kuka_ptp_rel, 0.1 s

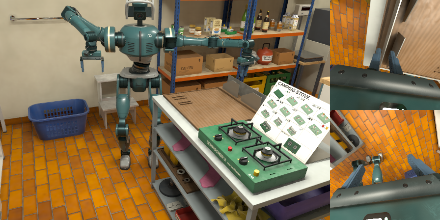R joints -23 130 23 115 -57 71 -144, 389 -304 1036, 0 0 -100, 0 -100 0, 110. L joints 85 84 -71 56 81 -101 -10, 347 698 996, 0 0 -100, 34 -94 0, 22. Torso joints 372. Base. Camera 2177 -66 1662, -88 11 -45, 11 99 4

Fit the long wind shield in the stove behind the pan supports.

R: PTP_REL {A1 0.07, A2 -0.01, A3 -0.01, A4 0.06, A5 0.00, A6 0.02, A7 0.04}
L: PTP_REL {A1 -1.79, A2 1.64, A3 -0.64, A4 2.49, A5 1.85, A6 1.71, A7 0.64}
